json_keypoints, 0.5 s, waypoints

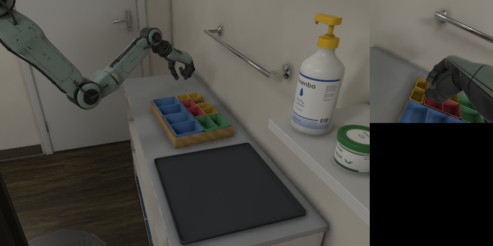R 715 257 176, 10 25 -96, 99 -9 8, 19, tips 19 37 149, 31 75 150, 8 75 150, -13 48 80. Base. Camera 226 -994 686, 33 81 -49, 92 -38 -1
{"arm": {"points": [702.4, 227.9, 291.5, 695.4, 259.3, 174.3, 734.2, 255.7, 177.5], "thumb": [19.3, 37.2, 148.6], "index": [31.1, 75.4, 150.3], "middle": [8.0, 75.4, 150.1], "ring": [-13.3, 48.3, 79.6]}, "base": [0.0, 0.0, 0.000]}

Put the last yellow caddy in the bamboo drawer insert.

{"done": true}
